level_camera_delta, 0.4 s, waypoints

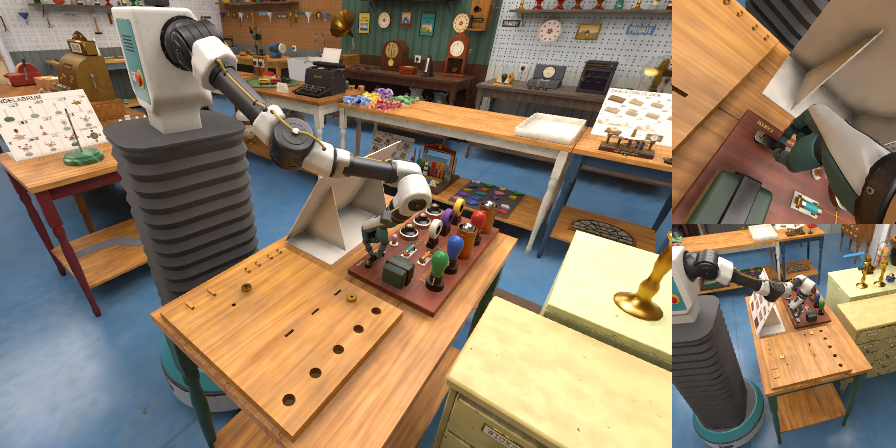R 120 569 791, 8 99 -7, -77 10 62, 2, tips 16 35 124, 16 60 126, 6 45 63, -10 43 56, -22 42 51. Base. Camera 597, 1 51 86, 100 -1 0

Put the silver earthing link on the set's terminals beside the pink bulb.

R500500500500500500518t499487500i499513500m500498504r500499504l500499503 B500500500
